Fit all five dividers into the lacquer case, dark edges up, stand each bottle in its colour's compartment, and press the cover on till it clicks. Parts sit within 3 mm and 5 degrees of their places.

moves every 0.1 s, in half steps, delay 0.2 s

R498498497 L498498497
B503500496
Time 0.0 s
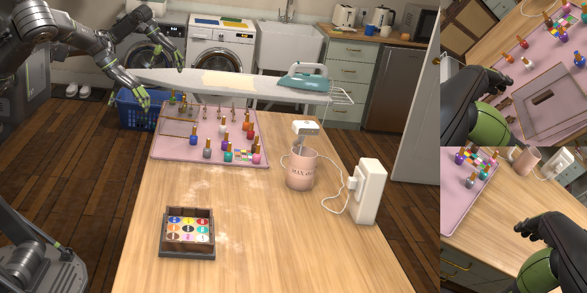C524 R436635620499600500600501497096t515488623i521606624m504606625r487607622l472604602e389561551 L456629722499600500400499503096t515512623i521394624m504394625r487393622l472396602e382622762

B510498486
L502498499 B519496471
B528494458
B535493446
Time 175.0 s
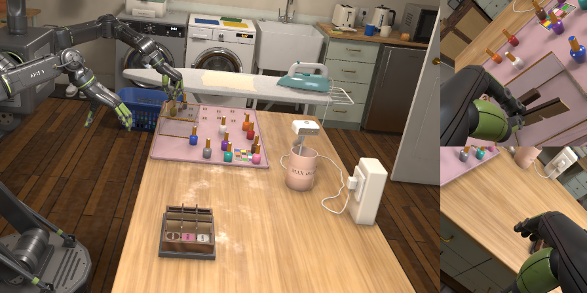C524 R427638585500600500599500516096t515488623i521606624m504606625r487607622l472604602e350608528 L465659720507600501400507506000t515462624i523448626m507445625r490457556l478458551e387606779

Lt500504500i500498500m500497500
Lt500505500i500495501m500495500
Lt501508500i501486501m500491500r500502504l501502502
Li501483500m500494500r500501504l500501503
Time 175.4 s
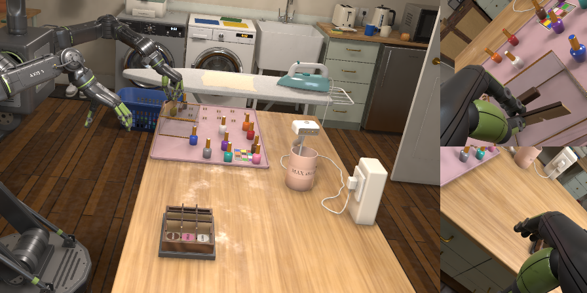C524 R427638585500600500599500516096t515488623i521606624m504606625r487607622l472604602e350608528 L465659720508600501400508506005t514466625i523450626m507443625r490457556l478458551e386606780

Lt500502500i501489500m500497500r500502507l501502506
Li500497499l500501504
Lt500498500r500500504
L498500501i500502499r500500502l500500502
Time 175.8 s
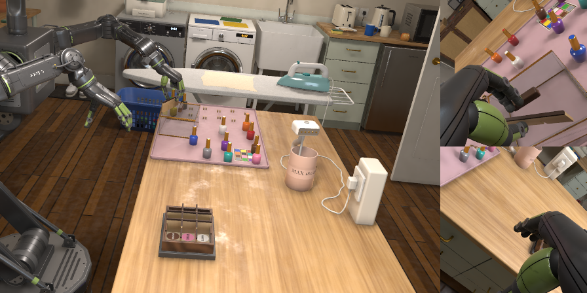C524 R427638585500600500599500516096t515488623i521606624m504606625r487607622l472604602e350608528 L465659720508600501400508506019t515470625i524436626m507437625r490460563l478461557e386606780

L498502501500510500500r500500502
L498506501499520498500
L500506500499524498500r500500502l501500501
L497506499497524499500
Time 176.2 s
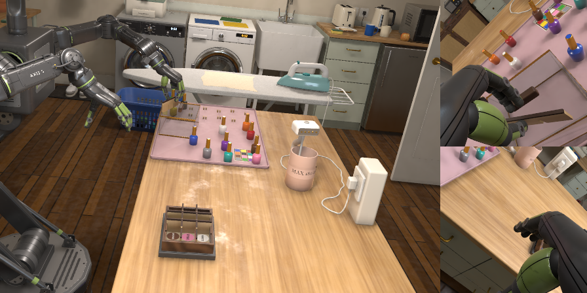C524 R427638585500600500599500516096t515488623i521606624m504606625r487607622l472604602e350608528 L465660720508600500402508516018t515470625i524437625m507437625r490459565l478460558e385607780

L498504501497514499500l500500501
hold
hold
Lt500494500i500505500m500505500
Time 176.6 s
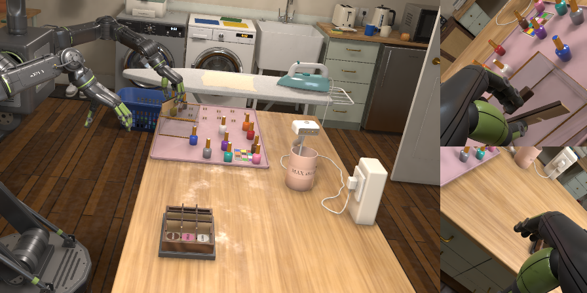C524 R427638585500600500599500516096t515488623i521606624m504606625r487607622l472604602e350608528 L466661720508600498403508524018t515470625i524437625m507437625r490459566l478461559e384608782

hold
Lt500494500i500506500m500505500
Lt500494500i500506500m500505500
Lt500494500i500506500m500505500
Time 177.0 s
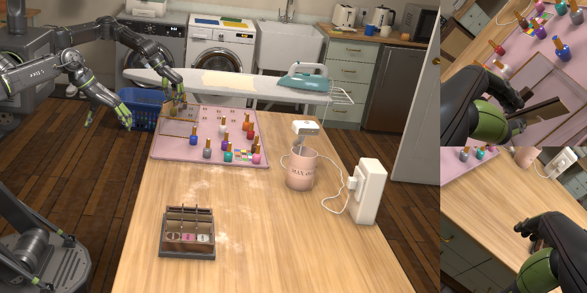C524 R427638585500600500599500516096t515488623i521606624m504606625r487607622l472604602e350608528 L466661720508600498403508524008t515464625i524442626m507442625r490459566l478461559e384608782

Lt500496500i500506500m500505500
Lt500496498i499501499m500502498
Lt501492496i499502498m499504497r500500498l501500499
Lt501487495i499503498m499505497r500500497l501500497
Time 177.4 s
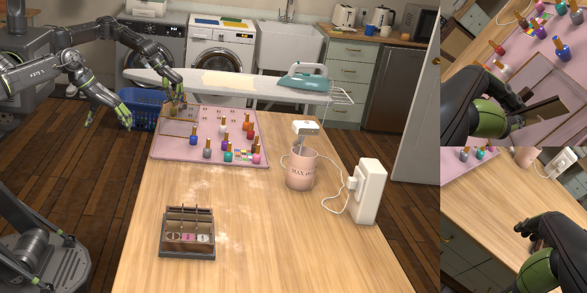C524 R427638585500600500599500516096t515488623i521606624m504606625r487607622l472604602e350608528 L466661720508600498403508524002t515462625i524447626m507444626r490459566l478461559e384608782

Li499505498
Lr500500497
L497492499t501490497r500500497l501500498
L497486499l501499498
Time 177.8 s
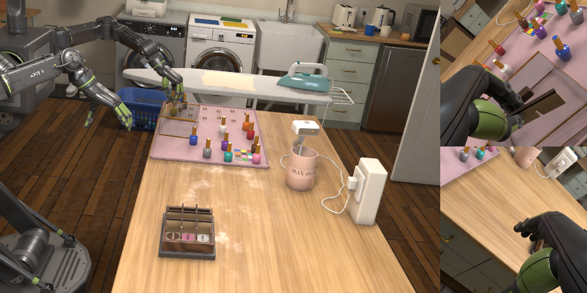C524 R427638585500600500599500516096t515488623i521606624m504606625r487607622l472604602e350608528 L466661720508600498403508524000t515460624i524446625m506445625r490459563l479460556e384608782

L498478501r500500497l500499498
L498472501l500500498e501482497
L498472501r500500497l500500498
L497476499
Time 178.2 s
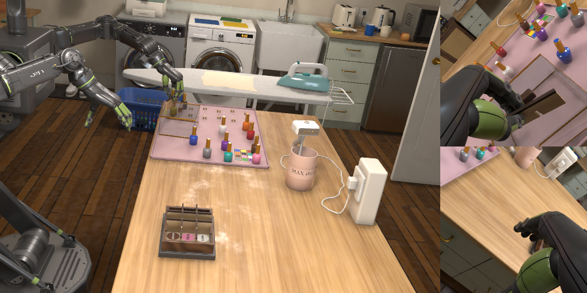C524 R427638585500600500599500516096t515488623i521606624m504606625r487607622l472604602e350608528 L466656720508600498403508524000t515460624i524446625m506445625r490460560l479460554e384606781

L497484499r500499497l500499498
hold
L498498501
hold
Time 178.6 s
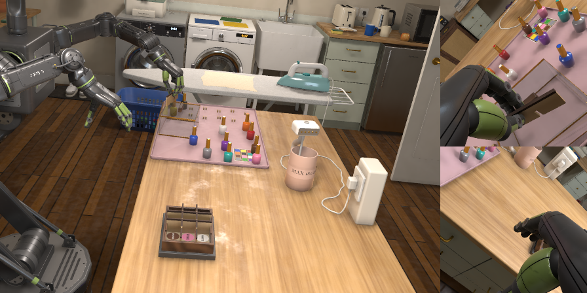C524 R427638585500600500599500516096t515488623i521606624m504606625r487607622l472604602e350608528 L466654720508600498403508524000t515460624i524446625m506445625r490459557l479459551e384604781

Lr499499499l500499499
L498492501
L498484501
L498480501
L497482499
L498488501
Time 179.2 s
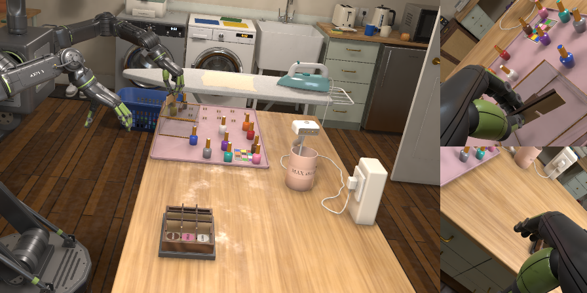C524 R427638585500600500599500516096t515488623i521606624m504606625r487607622l472604602e350608528 L466652720508600498403508524000t515460624i524446625m506445625r490458556l478458551e384604781

L498494501
hold
hold
B502498498
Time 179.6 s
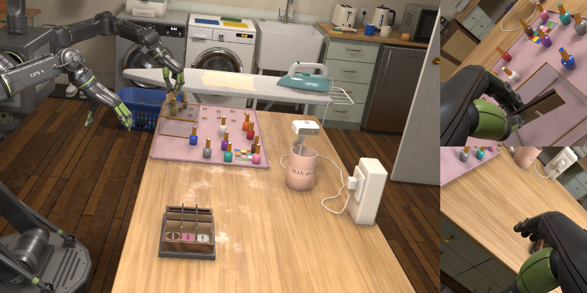C524 R427638585500600500599500516096t515488623i521606624m504606625r487607622l472604602e350608528 L466650720508600498403508524000t515460624i524446625m506445625r490458556l478458551e384603781

B507493493
B514485485
B522476478
L503500491503500501500 B529469471
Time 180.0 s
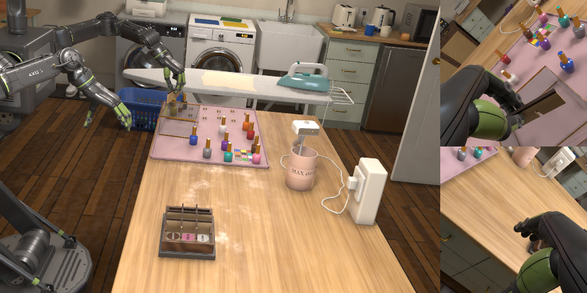C524 R428638579501600500599499513096t515488623i521606624m504606625r487607622l472604602e350608525 L471650712508600497404509527000t515460624i524446625m506445625r490458556l478458551e389603777

B534463465
B538458460
L500498500 B541454457
Lt500490497r500499500 B542452455
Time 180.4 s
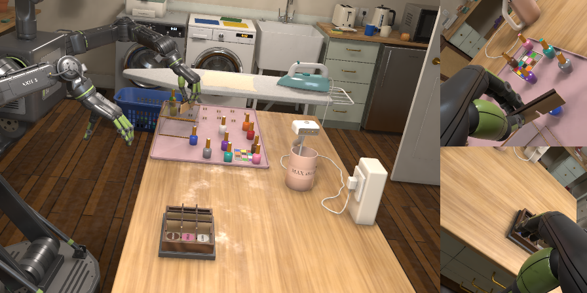C524 R434638550500600500600500502096t515488623i521606624m504606625r487607622l472604602e350608507 L492650678508600497408508538000t515460624i524446625m506445625r490458556l478458551e416603754

B543451455
B542452455
B540455457
B537459461
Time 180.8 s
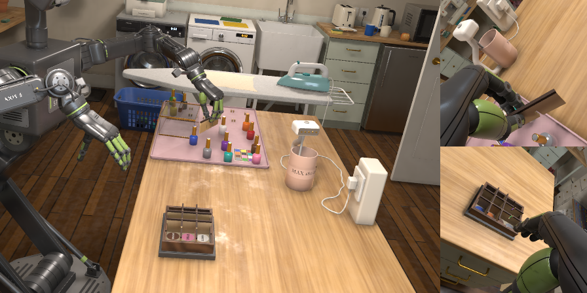C524 R437639519500600500599500490096t515488623i521606624m504606625r487607622l472604602e347608484 L509650639507600496413508549000t515460624i524446625m506445625r490457556l478458551e446603719

B533463466
B528469471
B521477478
B514485485
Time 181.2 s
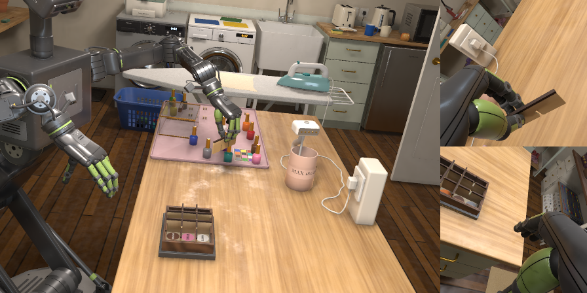C524 R435639489500600501598500478096t515488623i521606624m504606625r487607622l472604602e342608467 L521650599507600496419508559000t515460624i524446625m506445625r490457556l478458551e466603690

B507493493
hold
hold
hold
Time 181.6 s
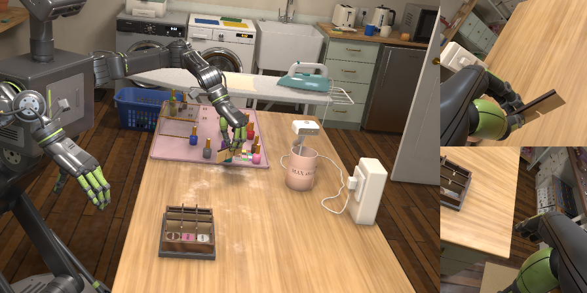C524 R434638485501600500597500476096t515488623i521606624m504606625r487607622l472604602e341608462 L522650594507600495421508560000t515460624i524446625m506445625r490457556l478458551e471603683

hold
hold
hold
hold
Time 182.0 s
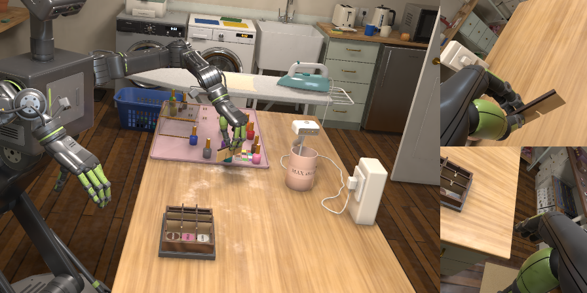C524 R434638485500600500597500476096t515488623i521606624m504606625r487607622l472604602e341608463 L522650594507600495421508560000t515460624i524446625m506445625r490457556l478458551e471603682

hold
hold
L493500490500504500500
L490502473500508500500
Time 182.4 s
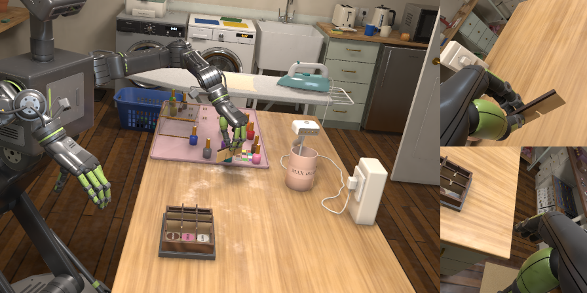C524 R434638485500600500597500476096t515488623i521606624m504606625r487607622l472604602e341608463 L522650594507600495421508560000t515460624i524446625m506445625r490457556l478458551e471603682

L483506452500514500500
L475508433500522500500
L468512418501528497500
L465514409501530497500e528500437
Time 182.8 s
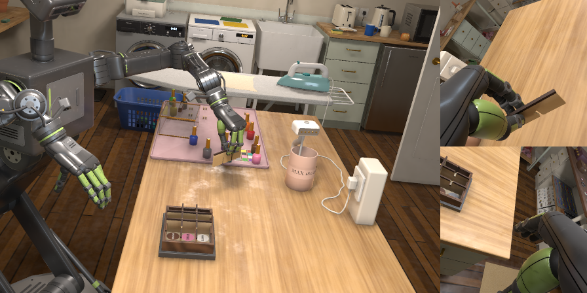C524 R434638485500600500597500476096t515488623i521606624m504606625r487607622l472604602e341608463 L519652583506600495428508569000t515460624i524446625m506445625r490457556l478458551e475603676

L465512406499530498500e525494432
L465512406499530498500
L465514406500530500500
L464514404499532498500
